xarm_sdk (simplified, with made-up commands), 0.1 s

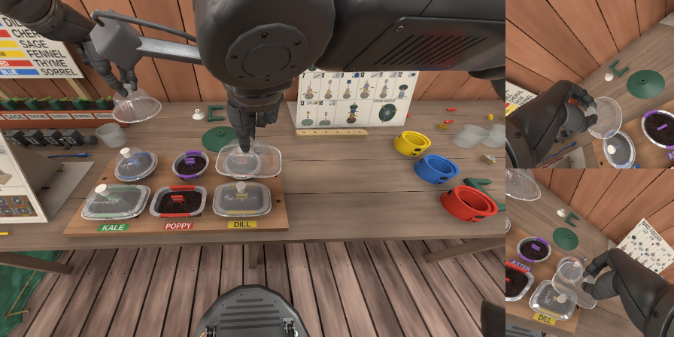R 408 -2 189, 0 0 -100, 100 -7 0, 8, tips 15 35 124, 23 57 125, 6 61 124, -11 43 56, -22 42 51. L 550 252 224, 0 0 -100, -100 2 0, 10, tips 15 -34 124, 24 -59 125, 6 -59 125, -10 -42 56, -22 -42 51. Base. Camera 175 -2 395, 63 -4 -77, -4 -100 1
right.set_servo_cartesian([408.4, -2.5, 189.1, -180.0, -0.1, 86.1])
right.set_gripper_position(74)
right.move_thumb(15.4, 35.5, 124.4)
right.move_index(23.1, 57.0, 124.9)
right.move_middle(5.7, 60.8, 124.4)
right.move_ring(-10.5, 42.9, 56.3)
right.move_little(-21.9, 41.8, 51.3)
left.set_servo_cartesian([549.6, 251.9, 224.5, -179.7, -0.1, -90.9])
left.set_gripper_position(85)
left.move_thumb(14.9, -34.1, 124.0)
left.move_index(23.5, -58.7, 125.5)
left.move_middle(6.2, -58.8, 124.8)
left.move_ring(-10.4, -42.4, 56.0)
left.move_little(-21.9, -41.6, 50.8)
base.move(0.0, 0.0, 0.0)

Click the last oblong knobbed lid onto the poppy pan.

right.set_servo_cartesian([393.3, 58.9, 189.0, -179.9, 0.0, 87.6])
right.set_gripper_position(0)
right.move_thumb(16.8, 56.2, 116.7)
right.move_index(21.5, 48.8, 121.9)
right.move_middle(5.4, 48.2, 118.0)
right.move_ring(-10.8, 43.2, 56.1)
right.move_little(-21.4, 41.4, 51.7)
left.set_servo_cartesian([549.5, 251.9, 224.1, -179.7, -0.1, -90.9])
left.set_gripper_position(0)
left.move_thumb(17.1, -54.1, 115.9)
left.move_index(21.4, -47.2, 121.5)
left.move_middle(5.5, -50.2, 120.6)
left.move_ring(-10.6, -42.6, 55.8)
left.move_little(-21.2, -40.8, 51.2)
